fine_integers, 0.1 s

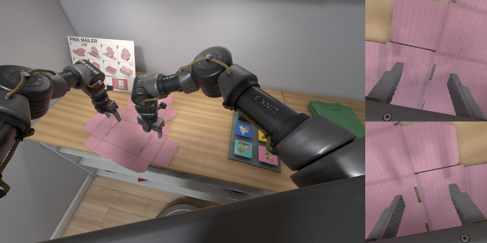R 526 65 40, 3 6 -100, -55 -83 -7, 65. L 664 270 40, -4 -5 -100, -56 -83 7, 65. Head -10 53. Camera 123 -13 642, 59 -10 -80, -17 -98 0
52618,6486,3989,-29435,8922,-249,6502,66351,27034,3966,29456,-8976,-314,6492,-1742,9243

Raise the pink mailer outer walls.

52655,6592,2268,-29417,8917,-253,6502,66452,26927,2238,29436,-9056,-302,6492,-1739,9243
